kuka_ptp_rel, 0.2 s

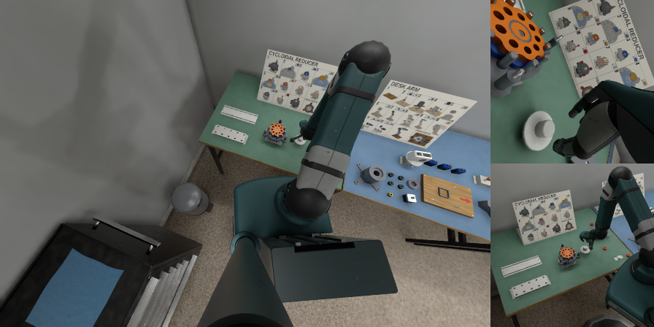R joints 26 54 124 -39 -28, 481 -206 97, -2 -31 -95, 100 -6 0, 27, tips 15 18 125, 15 75 125, 6 43 74. Torso joints 801. Base. Camera -4 169 926, 36 -2 -93, -7 -100 0

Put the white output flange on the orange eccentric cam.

PTP_REL {A1 -0.26, A2 1.28, A3 -0.39, A4 -1.42, A5 -1.87}
